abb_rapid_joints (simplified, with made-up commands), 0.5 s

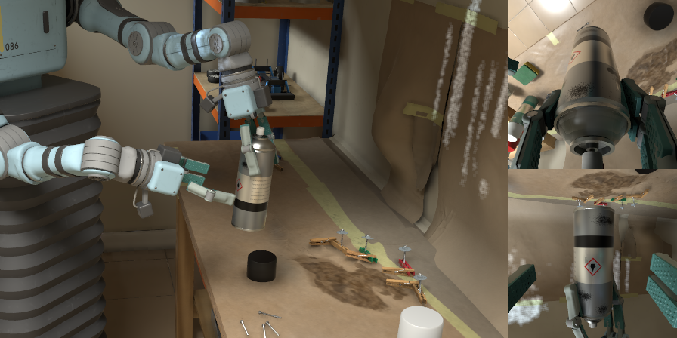R joints 34 -5 72 54 -66 -62, 578 7 290, 49 80 -35, -85 52 -1, 120. L joints 74 -16 33 -10 -89 28, 622 74 331, 33 2 -94, -25 97 -7, 65. Torso joints 489. Camera 1269 -1003 785, -49 80 -35, 84 54 5
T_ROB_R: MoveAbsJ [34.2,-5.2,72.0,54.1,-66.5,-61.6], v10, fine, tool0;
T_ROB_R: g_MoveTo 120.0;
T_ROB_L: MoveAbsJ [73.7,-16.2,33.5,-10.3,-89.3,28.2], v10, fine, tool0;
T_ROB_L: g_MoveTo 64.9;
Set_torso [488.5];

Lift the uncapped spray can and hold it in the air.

T_ROB_R: MoveAbsJ [34.1,-5.1,72.2,54.2,-66.7,-61.4], v10, fine, tool0;
T_ROB_L: MoveAbsJ [73.3,-16.0,34.3,-10.0,-89.8,28.2], v10, fine, tool0;
T_ROB_L: g_MoveTo 54.4;
